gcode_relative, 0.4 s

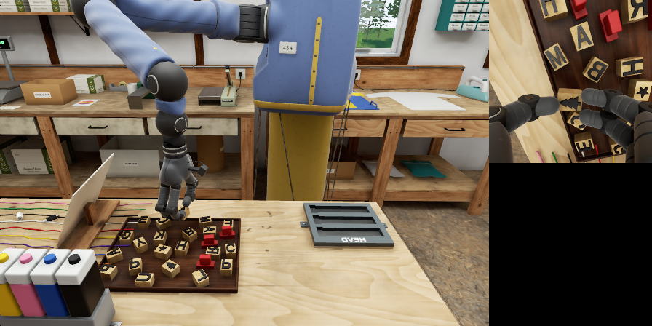R 731 -256 60, -1 -1 -100, 100 -8 -1, 26, tips 0 -26 159, 15 23 160, -15 23 161. Base. Camera 1360 93 554, -87 -23 -44, -25 97 0

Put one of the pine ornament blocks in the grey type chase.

G91 G1 X-2.1 Y7.9 Z31.8 A0.2 B0.1 C13.1 S11.4
